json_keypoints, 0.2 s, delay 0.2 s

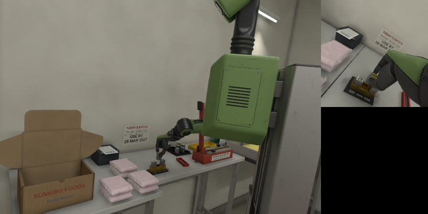R 356 -362 101, 16 -2 -99, 79 -60 14, 5, tips 15 32 124, 16 60 125, 7 45 63, -10 42 56. Base. Camera 90 679 491, 27 -96 -13, -95 -28 11
{"arm": {"points": [336.9, -360.1, 219.5, 346.3, -354.5, 99.4, 366.0, -369.4, 102.8], "thumb": [15.2, 32.5, 124.1], "index": [15.6, 60.2, 125.3], "middle": [6.9, 44.6, 63.2], "ring": [-10.1, 42.4, 56.3]}, "base": [0.0, 0.0, 0.000]}

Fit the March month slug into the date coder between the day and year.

{"arm": {"points": [338.7, -359.6, 209.5, 349.0, -355.5, 89.6, 364.8, -367.5, 92.2], "thumb": [16.1, 46.0, 120.0], "index": [17.7, 47.1, 121.0], "middle": [6.8, 44.6, 63.0], "ring": [-10.1, 42.4, 56.2]}, "base": [-0.1, 0.0, 0.000]}
